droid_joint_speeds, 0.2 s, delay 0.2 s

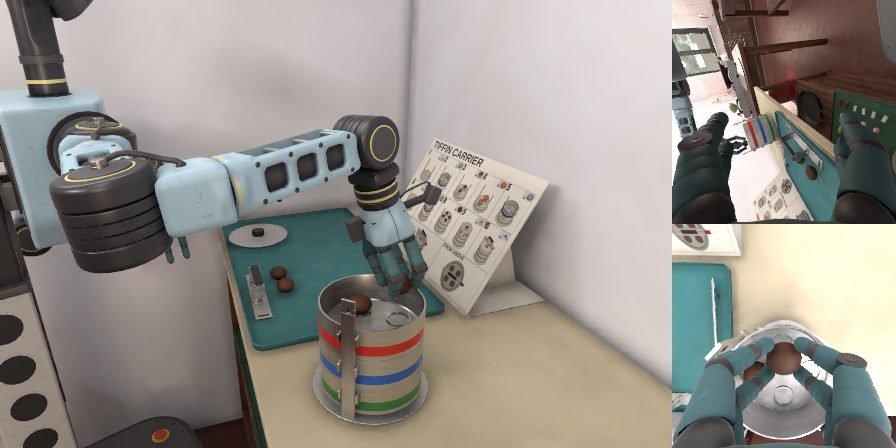R joints 85 106 -80 108 -92 81 -69, 381 -541 182, 25 -8 -97, -31 -95 0, 19, tips 19 -17 131, 19 18 131, -19 18 131, -19 -18 130. L joints -25 7 -10 141 69 -100 -78, 218 5 107, -20 -88 -42, 27 36 -89, 112, tips 19 66 131, 19 -66 131, -19 -66 131, -19 66 131. Torso joints 638. Base. Camera -61 -971 523, 56 74 -38, 79 -61 -1

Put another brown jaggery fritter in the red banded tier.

[-0.05, 0.01, -0.09, 0.01, -0.03, -0.13, 0.02, 0.85, 0.000, 0.000, 0.000, 0.000, 0.000, 0.000, 0.000, 0.000, 0.000, 0.000, 0.000, 0.000, 0.00, 0.00, 0.00, 0.00, 0.00, 0.00, 0.00, 0.00, 0.000, 0.000, 0.000, 0.000, 0.000, 0.000, 0.000, 0.000, 0.000, 0.000, 0.000, 0.000, 0.000, 0.000, 0.000, 0.00]
